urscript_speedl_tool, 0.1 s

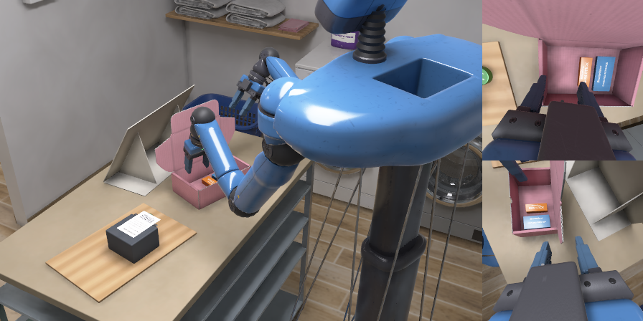R -18 939 1902, -52 81 -28, -68 -18 71, 47. L -160 1037 1662, -15 96 25, 84 -2 55, 60. Base. Camera 1169, 0 52 85, 100 1 0

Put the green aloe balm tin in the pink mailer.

speedl(in_tool([0.000, 0.000, 0.000, 0.00, 0.00, 0.00]), a=5) # right
rq_move(128) # right
speedl(in_tool([-0.055, -0.232, -0.005, 0.05, 0.01, 0.45]), a=5) # left
rq_move(77) # left
set_base([0.000, 0.000, 0.00])
